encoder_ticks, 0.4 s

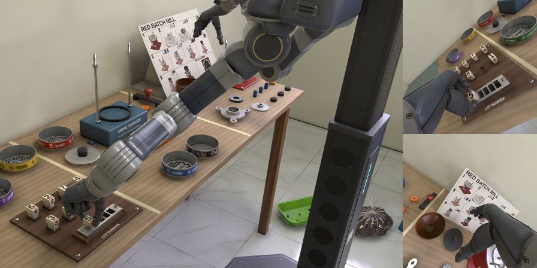R joints 13 42 -5 99 8 -104 -3, 553 -248 251, 0 0 -100, 100 0 0, 96, tips 15 -12 123, 21 106 124, 4 106 125, -13 107 122, -28 104 102. L joints 34 44 75 80 -5 -100 -97, 284 584 54, 0 0 -100, -100 -7 0, 12, tips 15 -28 124, 15 -64 125, 7 -45 63, -10 -42 56, -22 -42 51. Torso joints 629. Base. Camera -370 1111 742, 49 -73 -48, -81 -59 7
2192,2531,1987,3170,2144,866,2017,96,15,-12,123,21,106,124,4,106,125,-13,107,122,-28,104,102,2429,2548,2898,2961,1988,914,940,12,15,-28,124,15,-64,125,7,-45,63,-10,-42,56,-22,-42,51,629,0,0,2048

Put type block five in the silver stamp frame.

2192,2531,1987,3170,2144,866,2017,96,15,-12,123,21,106,124,4,106,125,-13,107,122,-28,104,102,2430,2539,2902,2947,1997,930,936,0,16,-40,121,17,-53,121,7,-45,63,-10,-42,57,-22,-42,51,629,0,0,2048
